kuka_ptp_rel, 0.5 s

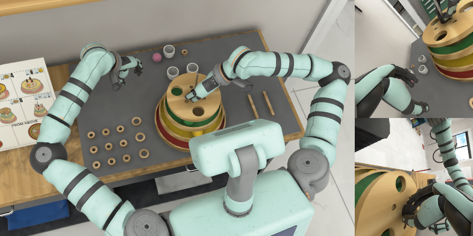R joints 92 68 -52 121 121 -66 -25, 478 -61 200, 45 15 -88, -32 95 0, 19, tips 12 23 104, 21 54 105, 6 54 105. L joints 100 59 -63 84 129 -78 2, 611 106 184, 0 0 -100, -39 92 0, 44, tips 12 -11 105, 20 -68 106, 5 -67 105. Torso joints 136. Base. Camera -42 256 1226, 40 -20 -89, -36 -93 5

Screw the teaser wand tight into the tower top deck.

R: PTP_REL {A1 16.00, A2 -4.18, A3 -13.89, A4 10.21, A5 -27.67, A6 -17.24, A7 72.17}
R: GRIP(4.2)
L: PTP_REL {A1 0.20, A2 0.00, A3 0.02, A4 -0.09, A5 0.12, A6 -0.17, A7 0.07}
L: GRIP(44.0)
SET_torso({t1 -1.0})
